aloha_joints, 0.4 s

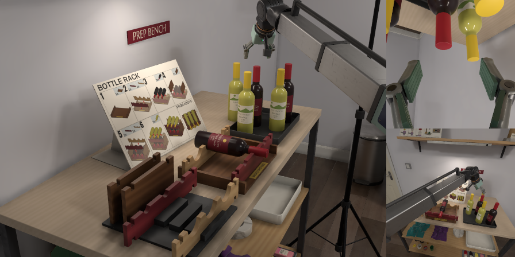R joints 41 105 206 206 -10 -69 16, 765 -665 297, 34 -51 -79, 83 56 0, 73. Torso joints 612. Camera 244 817 642, 43 -82 -38, -88 -47 0
[0.710, 1.833, 0.206, 0.206, -0.178, -1.196, 0.282, 0.76, 0.612]

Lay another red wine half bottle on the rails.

[0.758, 1.781, 0.201, 0.201, -0.046, -0.997, 0.060, 0.76, 0.612]
